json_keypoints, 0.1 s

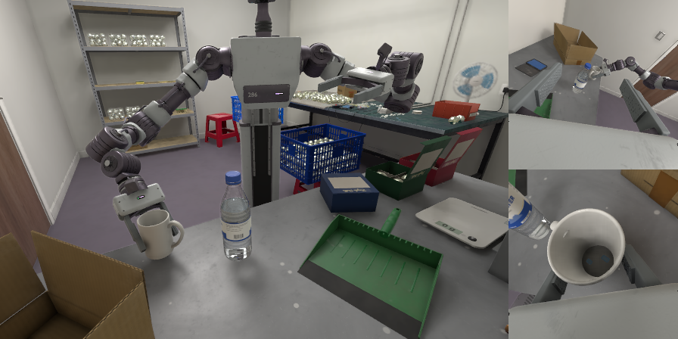R 608 -337 61, 59 47 -66, 63 -78 2, 70. L 487 131 377, 43 -89 -18, -88 -46 16, 104. Camera 1099 -145 451, -91 8 -40, 10 99 -2
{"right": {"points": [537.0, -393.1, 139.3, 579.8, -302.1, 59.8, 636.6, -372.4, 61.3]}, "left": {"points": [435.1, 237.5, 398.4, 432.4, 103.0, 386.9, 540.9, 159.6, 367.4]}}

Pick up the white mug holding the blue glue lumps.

{"right": {"points": [547.8, -375.0, 187.6, 595.7, -289.8, 107.0, 648.9, -350.3, 115.5]}, "left": {"points": [434.5, 237.9, 398.4, 431.8, 103.4, 387.0, 540.4, 160.0, 367.6]}}
